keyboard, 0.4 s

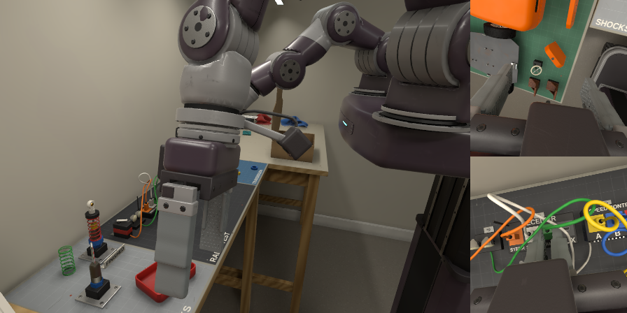R -202 376 725, -55 82 16, 28 0 96, 12. L -33 196 238, -7 96 -26, 26 27 93, 94. Base. Camera 1281, 1 33 94, 100 -4 0

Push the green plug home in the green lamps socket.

R> f6 x12
